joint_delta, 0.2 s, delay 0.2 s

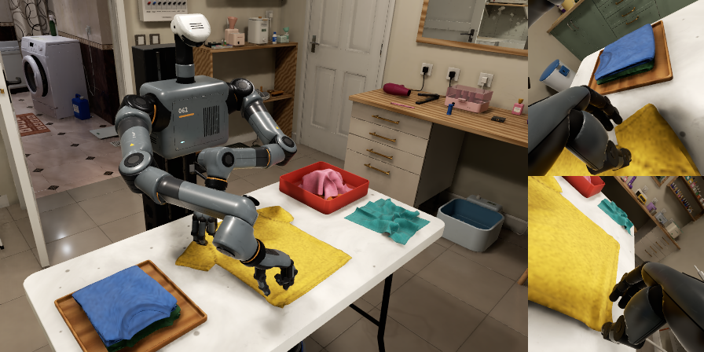R joints 63 40 -46 51 103 -69 -70, 717 -197 55, 11 6 -99, 19 98 9, 32, tips 17 23 123, 26 71 125, 6 71 124, -13 40 67. L joints 59 11 -65 100 41 -74 34, 449 -218 81, -3 5 -100, -53 85 6, 38, tips 16 -20 123, 26 -74 125, 6 -74 125, -13 -41 67. Torso joints 540. Base. Camera 1250 -775 735, -64 63 -43, 69 73 4

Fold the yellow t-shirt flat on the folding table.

R497492499489497505492501t500500500i500500500m500500500r500501500 L512444469434490537498501t500500500i500500500m500500500r500500500 T499 B500500500
